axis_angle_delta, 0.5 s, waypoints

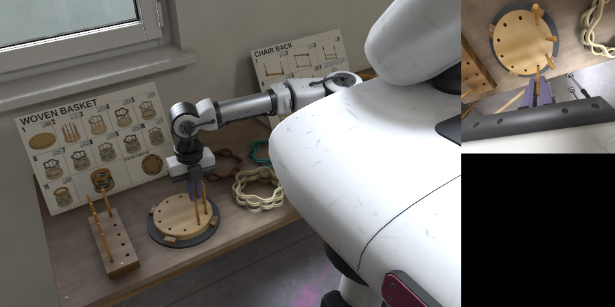R 657 144 138, -1 0 -100, -10 -100 0, 7. Base. Camera -59 389 813, 72 -36 -59, -47 -88 -5

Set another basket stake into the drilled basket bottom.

position: 0.0 0.0 -2.7; gripper: 0.0
